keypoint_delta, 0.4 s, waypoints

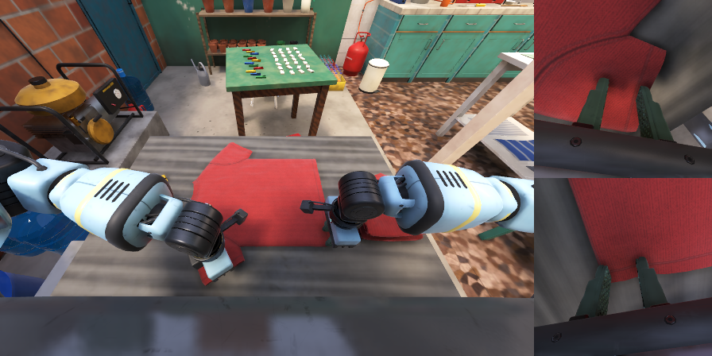R 171 491 179, -1 100 0, -1 0 100, 30. L -118 491 114, 0 100 0, 54 0 -84, 33. Base. Head 0 52. Camera 505, 0 79 61, 100 0 0

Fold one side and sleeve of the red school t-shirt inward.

R500503501500500504500500494 L500502501496500504502500495
